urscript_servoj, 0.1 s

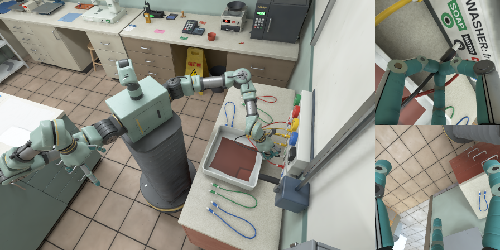R joints 165 69 -109 123 -108 160 117, 218 -345 440, 0 0 -100, 57 82 0, 142, tips 0 -82 147, 71 41 147, -71 41 147. L joints 103 54 -123 97 73 -68 -75, 617 418 112, 53 27 -80, 72 35 59, 2, tips 0 10 131, 8 0 135, -8 0 135. Torso joints 433. Base. Camera 768 -232 1132, -50 35 -79, 65 76 -8
servoj([2.8832, 1.2024, -1.8981, 2.1431, -1.8844, 2.7995, 2.0417]) # right
rq_move(0) # right
set_thumb([0.000, -0.082, 0.147]) # right
set_index([0.071, 0.041, 0.147]) # right
set_middle([-0.071, 0.041, 0.147]) # right
servoj([1.7901, 0.9400, -2.1507, 1.6972, 1.2733, -1.1808, -1.3133]) # left
rq_move(252) # left
set_thumb([0.000, 0.010, 0.131]) # left
set_index([0.008, 0.000, 0.135]) # left
set_middle([-0.008, 0.000, 0.135]) # left
set_torso([0.433])
set_base([0.000, 0.000, 0.0000])

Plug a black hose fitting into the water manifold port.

servoj([1.7733, 0.9401, -2.1475, 1.6922, 1.2524, -1.1657, -1.3073]) # left
rq_move(255) # left
set_thumb([0.000, 0.006, 0.128]) # left
set_index([-0.008, 0.005, 0.124]) # left
set_middle([0.007, 0.004, 0.124]) # left
set_base([0.000, 0.000, -0.0001])
